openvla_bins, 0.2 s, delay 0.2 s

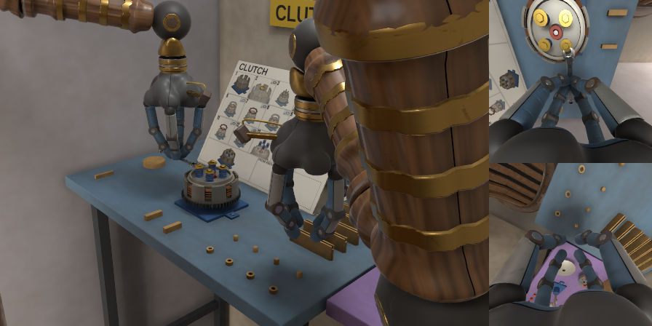R 101 99 775, -1 93 36, 86 -18 48, 29, tips 0 -25 179, 25 0 179, 0 24 178, -25 0 179. L -154 -29 1091, -1 93 37, -4 37 -93, 1, tips 0 9 181, 11 -2 181, 1 -12 181, -12 0 180. Base. Camera 1307, 1 -93 -36

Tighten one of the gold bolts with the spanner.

128 128 128 128 128 128 38 128 128 128 128 128 128 128 128 128 128 128 128 132 129 126 128 128 128 0 128 128 128 128 128 128 128 128 128 128 128 128 128 128 128
